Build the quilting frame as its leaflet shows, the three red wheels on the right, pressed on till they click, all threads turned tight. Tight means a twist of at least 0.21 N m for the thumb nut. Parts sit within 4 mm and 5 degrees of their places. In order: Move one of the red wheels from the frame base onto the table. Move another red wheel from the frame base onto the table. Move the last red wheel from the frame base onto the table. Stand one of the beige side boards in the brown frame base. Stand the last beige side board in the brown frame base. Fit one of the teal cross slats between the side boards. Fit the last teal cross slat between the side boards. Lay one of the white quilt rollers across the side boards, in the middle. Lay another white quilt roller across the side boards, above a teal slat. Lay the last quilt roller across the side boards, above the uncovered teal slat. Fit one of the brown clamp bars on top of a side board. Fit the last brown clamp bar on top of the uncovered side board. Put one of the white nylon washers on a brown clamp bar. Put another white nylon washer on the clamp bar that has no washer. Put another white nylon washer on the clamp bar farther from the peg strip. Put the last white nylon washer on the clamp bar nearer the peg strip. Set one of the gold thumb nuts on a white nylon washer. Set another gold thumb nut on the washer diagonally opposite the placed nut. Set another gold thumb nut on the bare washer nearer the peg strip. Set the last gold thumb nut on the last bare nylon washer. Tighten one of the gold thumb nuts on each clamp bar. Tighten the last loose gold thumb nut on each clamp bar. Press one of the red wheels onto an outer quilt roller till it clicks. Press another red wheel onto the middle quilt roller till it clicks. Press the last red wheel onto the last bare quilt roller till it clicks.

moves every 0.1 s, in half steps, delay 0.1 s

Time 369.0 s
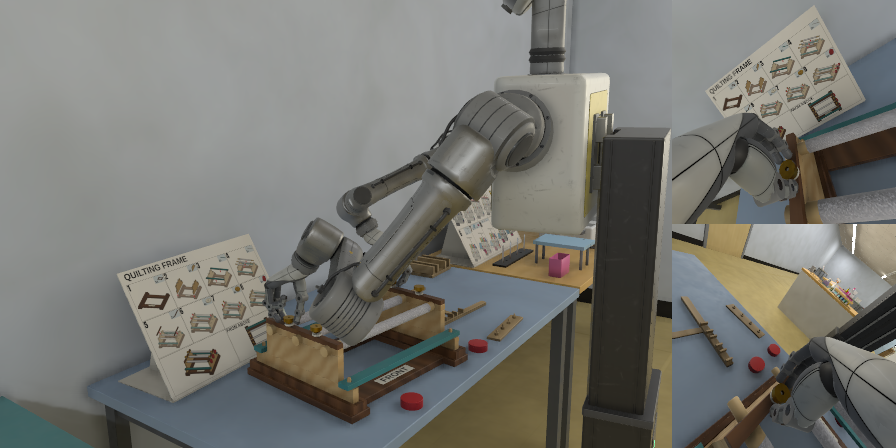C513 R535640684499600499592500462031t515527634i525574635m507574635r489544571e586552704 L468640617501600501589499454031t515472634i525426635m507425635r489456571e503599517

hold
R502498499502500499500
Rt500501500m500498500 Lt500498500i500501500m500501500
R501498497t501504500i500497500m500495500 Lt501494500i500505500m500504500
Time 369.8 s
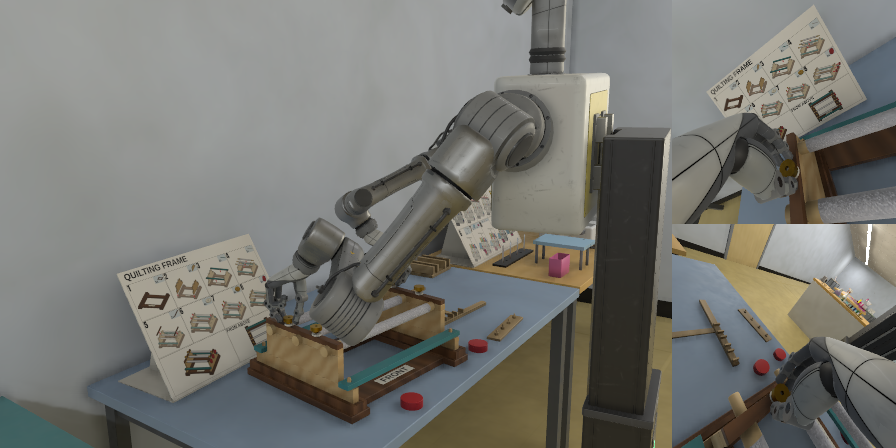C513 R535640684500600500596500473025t515530634i525571635m506570636r489544571e585552703 L468640617500600500589500454024t515469635i525430636m507429635r489456571e503599517

R502500499500504500500i500494500 L502498499500502500500m500505500
Ri500498500 L502498499500504500500m500505500
R502498499502506499500t500505499i500499499m500496499 L501498497500508500500t500497500i500502500m500501500
R499498498502524499500t501510498i499497498m500494498r500500498e497500499 L501498497502526499500t501492499i500504499m500502499r500500498
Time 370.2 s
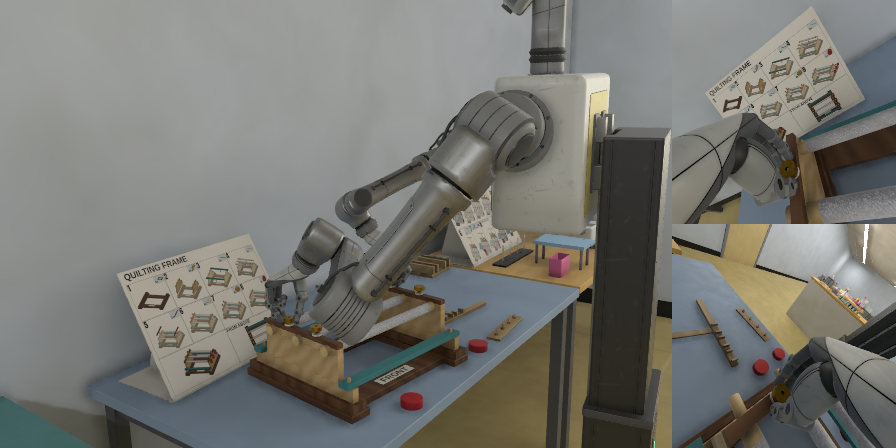C513 R535640684500600500596500471023t515529634i526567636m507569636r489544571e585553703 L468640617500600500588500452023t515470634i525430636m507433636r489456571e502598517

R499498498500546500500t501512497i499495498m500493497r500500497 L501498497502550499500t501489498i499506499m499503498r500500497
R499498498501570502500t501511497m500493497r500500497 L501498497500578500500t501489497i499505498r500500497
R501498497501590502500t500509498m500492497r500500497e546500516 L502498499500600500500t501489497i499506498m500504498r500500497
R502498499500602500500t500509498r500500497 L502498499501612497500t501490497r500500497
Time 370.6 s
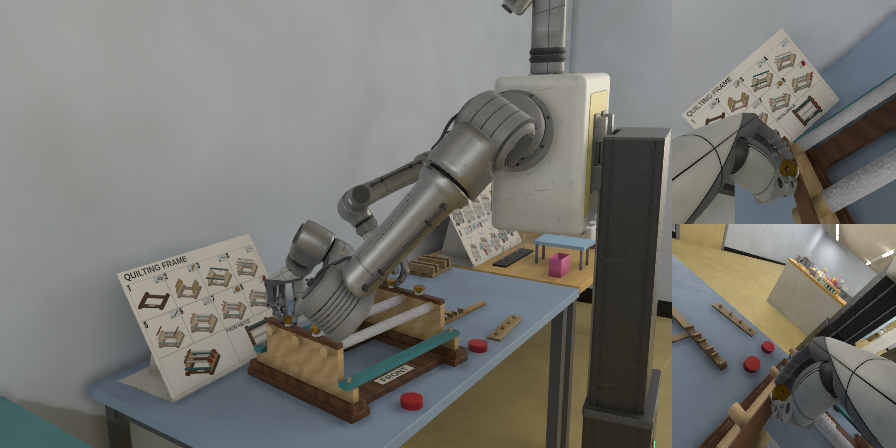C513 R535640684501600501587500450020t515532634i525567635m507568636r489544569e589553705 L468640617500600500573500432020t515469634i526431636m507433635r489456569e496593510

R502498499498604501500t500509498r500500497 L501498497501614497500t500490497r500500497
R500496500499598503500t500510498r500501497 L500498496503608497500t500490497r500500497
R501496502499588503500t500510498r500501497e570490517 L500498496503596497500t500490498r500499497
R501498502499586503500t500510498r500501497 L500498496501592497500t500491498m500505498r500499497
